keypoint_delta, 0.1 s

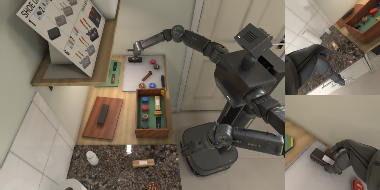R -95 1032 1238, -17 99 1, 4 0 100, 44, tips 13 11 104, 20 68 105, 6 68 105, -8 34 55, -18 33 50. L 216 897 373, 0 100 0, 100 0 3, 81, tips 13 10 103, 18 -89 104, 3 -90 105, -11 -90 102, -24 -88 86. Base. Camera 1088, -2 78 63, 100 3 0

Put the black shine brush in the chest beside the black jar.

R500519500501500504501500495t500503500i500497500m500498500r500500499l500500500 L500500500 B500500500
